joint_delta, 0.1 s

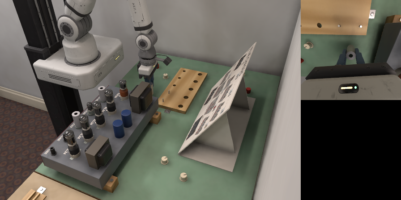R joints -1 28 141 -2 11 -3, 392 5 59, 0 -1 -100, 10 -100 1, 26. Torso joints 534. Base. Camera 861 -896 795, -36 69 -62, 90 42 -6

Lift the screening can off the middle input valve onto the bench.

R500508499499494501474 B500500500
